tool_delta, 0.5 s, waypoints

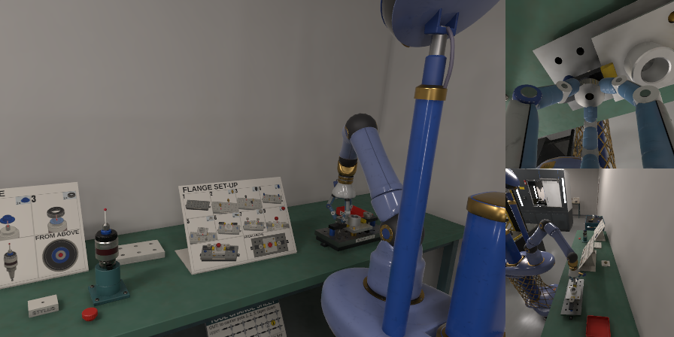R 387 532 1453, -1 100 1, 93 1 -35, 28, tips 0 -22 145, 19 10 145, -19 12 145. Base. Camera 641, 1 23 97, 100 -5 0

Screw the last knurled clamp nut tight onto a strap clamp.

R499501502500500616486t500530482i464479471m534477472 B500500500
